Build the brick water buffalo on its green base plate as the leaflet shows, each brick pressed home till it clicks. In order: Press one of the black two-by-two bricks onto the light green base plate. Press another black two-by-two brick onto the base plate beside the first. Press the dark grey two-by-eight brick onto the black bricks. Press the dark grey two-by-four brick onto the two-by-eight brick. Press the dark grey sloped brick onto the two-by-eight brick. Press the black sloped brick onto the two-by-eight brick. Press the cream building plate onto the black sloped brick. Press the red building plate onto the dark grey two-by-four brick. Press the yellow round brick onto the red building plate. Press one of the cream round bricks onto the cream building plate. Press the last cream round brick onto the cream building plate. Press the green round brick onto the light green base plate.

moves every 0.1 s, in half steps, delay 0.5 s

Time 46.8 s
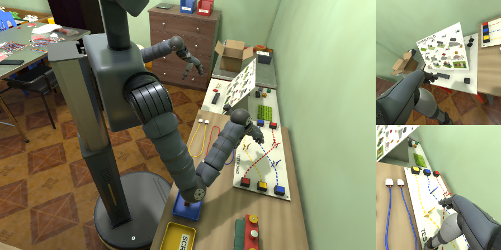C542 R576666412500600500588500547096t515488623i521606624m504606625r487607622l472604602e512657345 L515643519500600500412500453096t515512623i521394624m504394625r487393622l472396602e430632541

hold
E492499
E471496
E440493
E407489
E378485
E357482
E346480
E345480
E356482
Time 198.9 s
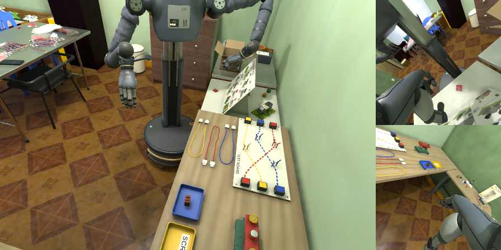C542 R442643456500600500517500402096t515488623i521606624m504606625r487607622l472604602e398635537 L580663577497600501590503457027t516482607i516424608m506456574r490460566l479461559e624556602

L470574517499528494500
L479556514500516496500
L489540507500506498500e490534481
L496524504
L498514500500498498500
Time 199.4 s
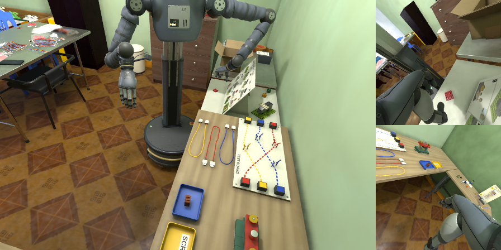C542 R442643456500600500517500402096t515488623i521606624m504606625r487607622l472604602e398635537 L570686584504600506564502423027t516482607i516424608m506456574r490460566l479461559e625584589

L498508500
L500502500500498500500
hold
hold
L500514500
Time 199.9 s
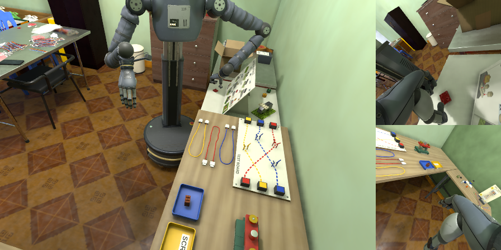C542 R442643456500600500517500402096t515488623i521606624m504606625r487607622l472604602e398635537 L567698587507600505555500417027t516482607i516424608m506456574r490460566l479461559e622593585

L500530500
L498540500500498500500
L498540500
L498534500
L498524500
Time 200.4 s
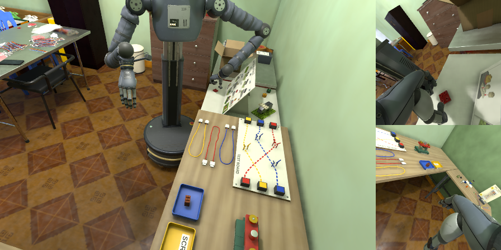C542 R442643456500600500517500402096t515488623i521606624m504606625r487607622l472604602e398635537 L566699587507600505557500418027t516482607i516424608m506456574r490460566l479461559e622595584

L500516500
L500510500
L500506500
hold
hold
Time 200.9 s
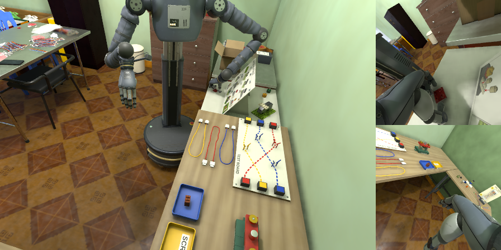C542 R442643456500600500517500402096t515488623i521606624m504606625r487607622l472604602e398635537 L566708587507600505557500418027t516482607i516424608m506456574r490460566l479461559e619600583

Lt501491500i501508500
Lt501488500i501512500
Lt501490500i501509500
Lt500501500i500499500r500500499
Lt500499499i500500499m500500497r500500497l500500498
Lt500497499i500502498
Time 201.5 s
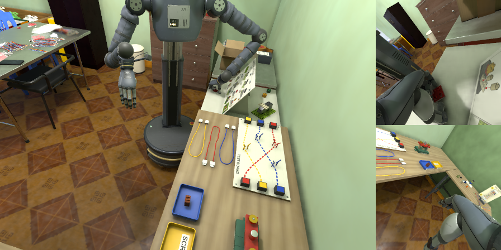C542 R441643456500600500517500402096t515488623i521606624m504606625r487607622l472604602e398635537 L566710587507600505557500418027t516482606i516424607m506456574r490460566l479461559e619602582

Lm500500497r500500497l501500497
Lt501494499i501505499m500500497r500500497
Li501506499m500500497l501500498
Lm500500497r500500497l500500498
Lm500500497l500500498
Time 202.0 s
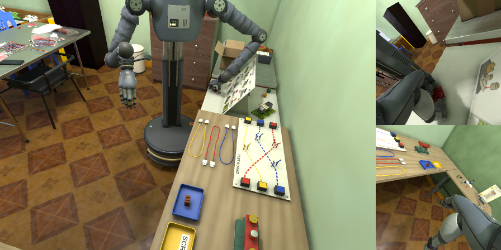C542 R442643456500600500517500402096t515488623i521606624m504606625r487607622l472604602e398635537 L566710587507600505557500418016t517475605i517432607m506456572r490460564l479460558e619602582

L500496502m500500497r500500497l500500498
L500482502500498500500m500500497l500499498
L504462498500490500500
L511444491502478500500m500499498r499499499l500499498
L518430484502466500500
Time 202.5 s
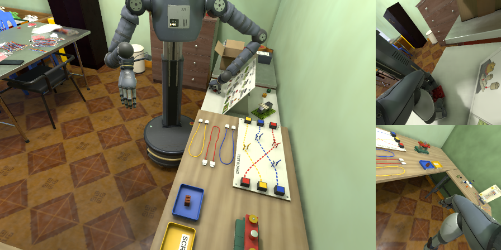C542 R442643456500600500517500402096t515488623i521606624m504606625r487607622l472604602e398635537 L566710586507600505557500418016t517474606i517432607m507456567r491460560l479460554e619602582

L528418479504456500500
L536414474504452502500m500500499r500499499l500499499
L539414470504450502500
L539414468504450502500
L541416466504450502500t500495498r500498499
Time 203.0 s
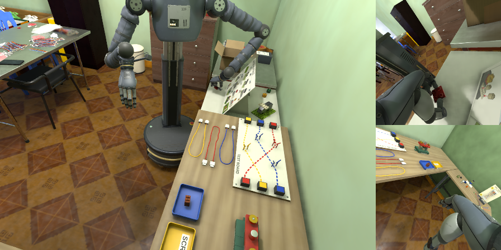C542 R442643456500600500517500402096t515488623i521606624m504606625r487607622l472604602e398635537 L568699585507600507569500427016t517474606i517432607m507455564r490459557l479459552e623591586

L543418465502450502500
L546418463502450500500
L546420461502450500500e482426544
L546422461502450502500e479438546
L550424461502450502500e476446545
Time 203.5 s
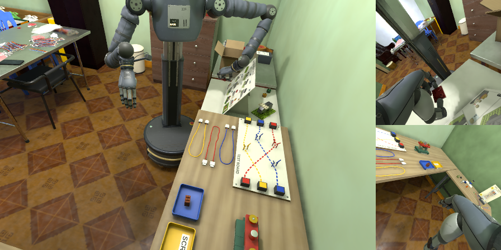C542 R442643456500600500517500402096t515488623i521606624m504606625r487607622l472604602e398635537 L577678578502599512592503461016t517474606i517432607m507455563r490458556l478458551e626571594

L552426458502450502500
L554430456502450500500
L554436456502450500500
L556442454500448500500
L555448452500450498500
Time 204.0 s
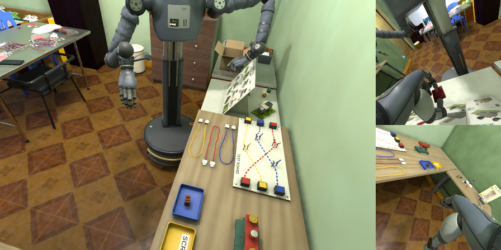C542 R442643456500600500517500402096t515488623i521606624m504606625r487607622l472604602e398634537 L590655567495599514599504510016t517474606i517432607m507455563r490457556l478458551e621547608

L557454452500450498500
L559464452502450498500
L560478454502450496500e496500504
L560490454500450496500
L558502456500450496500
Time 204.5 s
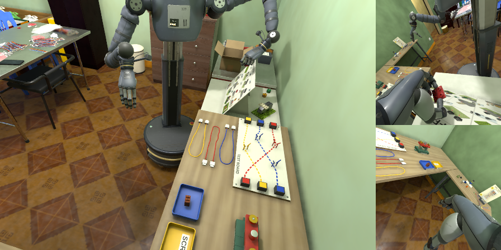C542 R442643456500600500517500402096t515488623i521606624m504606625r487607622l472604602e398634537 L603639556489599511586504550016t517474606i517432607m507455563r490457556l478458551e617539614

L558518460502450496500
L556534462502450496500
L553546466499450494500
L549556473499450494500
L548564477500452496500
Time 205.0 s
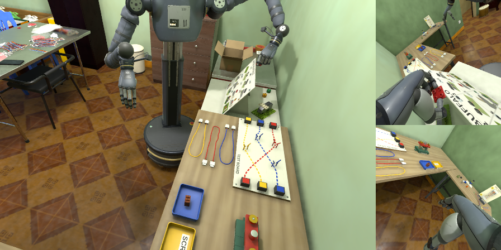C542 R442643456500600500517500402096t515488623i521606624m504606625r487607622l472604602e398635537 L620633542488599506551501586016t517474606i517432607m507455563r490457556l478458551e615538615

L544572479500452496500
L541580484500450496500
L535584486500450496500
L531590491500450496500
L527594493500450498500
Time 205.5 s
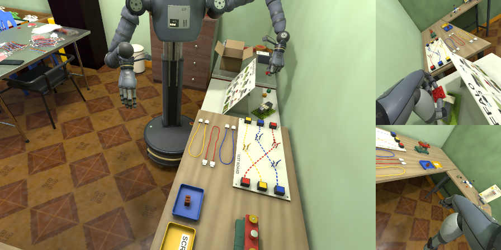C542 R442643456500600500517500402096t515488623i521606624m504606625r487607622l472604602e398635537 L634645534489599502507499600016t517474606i517432607m507455563r490457556l478458551e620543609

L522598496500450498500
L516594496500456496500
L510584495500464496500
L504570498500474498500
L498552500500486500500
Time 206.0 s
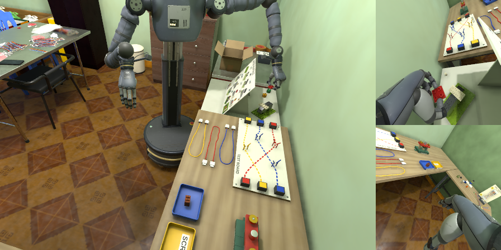C542 R442643456500600500517500402096t515488623i521606624m504606625r487607622l472604602e398635537 L644668530491600497462500593016t517474606i517432607m507455563r490457556l478458551e625558602

L498532502
L500520502
L500512500
hold
hold
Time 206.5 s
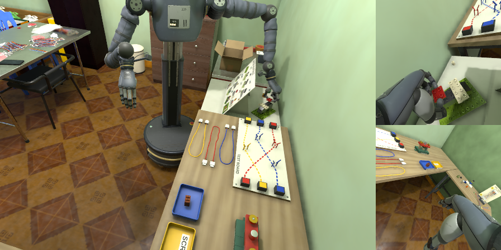C542 R442643456500600500517500402096t515488623i521606624m504606625r487607622l472604602e398635537 L647687529493600494437500578016t517474606i517432607m507455563r490457556l478458551e626571593

hold
hold
hold
L500502502499500510500
L498504504500502518500
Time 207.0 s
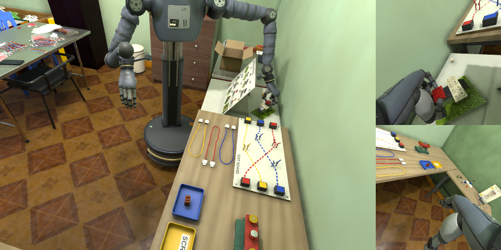C542 R442643456500600500517500402096t515488623i521606624m504606625r487607622l472604602e398635537 L647691529494600494437501578016t517474606i517432607m507455563r490457556l478458551e626574590

L500504504501502514500
L500504502
L500504500
L500504500
L502502498
L502504500
hold
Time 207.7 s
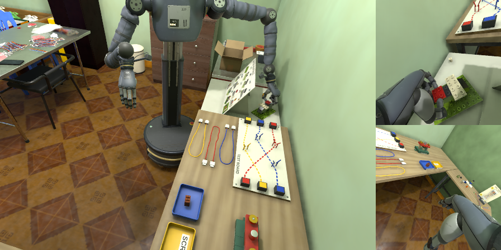C542 R442643456500600500517500402096t515488623i521606624m504606625r487607622l472604602e398635537 L646692530485599494438495578016t517474606i517432607m507455563r490457556l478458551e626575590

L500502500t499495498
L500502500
hold
hold
hold
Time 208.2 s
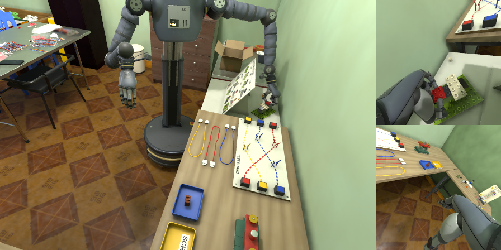C542 R442643456500600500517500402096t515488623i521606624m504606625r487607622l472604602e398635537 L647693530485599494438495578016t517474606i517432607m507455563r490457556l478458551e626576590

hold
Lt499491497i501509497m500500501r500500501l500500501
L498504500t500486494i503514494
L500508500t500485494
L498510500t500484494i502516493r499500499
L498514500m500500499l500500499
L498516500
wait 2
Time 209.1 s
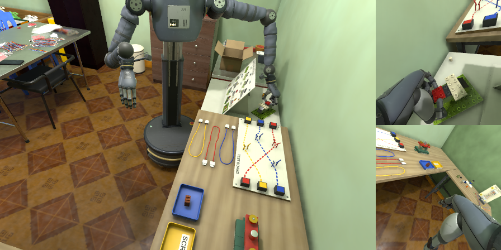C542 R441643456500600500517500402096t515488623i521606624m504606625r487607622l472604602e398635537 L647693530485599494438495578016t517474606i518432607m507455563r490457557l478458551e626576590

hold
L500508500t501486495i503514494
L500504500t500487496i502513495
L500502500t500488497i502512496
Lt500492498i501509497
